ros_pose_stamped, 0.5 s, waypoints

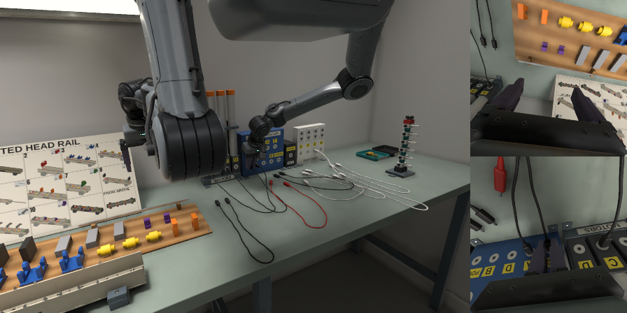R 471 -138 62, 44 0 -90, 0 100 0, 12. L 314 290 203, 25 0 -97, 0 100 0, 94. Base. Camera -411 326 428, 87 -39 -31, -42 -91 -5
right_pose: {position: {x: 0.4710, y: -0.1380, z: 0.0625}, orientation: {x: 0.000, y: 0.974, z: 0.000, w: 0.225}}
right_gripper: {position: 0.0117}
left_pose: {position: {x: 0.3144, y: 0.2900, z: 0.2033}, orientation: {x: -0.001, y: 0.992, z: -0.002, w: 0.125}}
left_gripper: {position: 0.0940}
base: {forward: 0.0000, left: 0.0000, turn_left: 0.000}

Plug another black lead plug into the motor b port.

right_pose: {position: {x: 0.4696, y: -0.1382, z: 0.0636}, orientation: {x: 0.000, y: 0.974, z: 0.000, w: 0.225}}
right_gripper: {position: 0.0267}
left_pose: {position: {x: 0.3144, y: 0.2898, z: 0.2030}, orientation: {x: -0.001, y: 0.992, z: -0.002, w: 0.125}}
base: {forward: 0.0000, left: 0.0001, turn_left: 0.000}
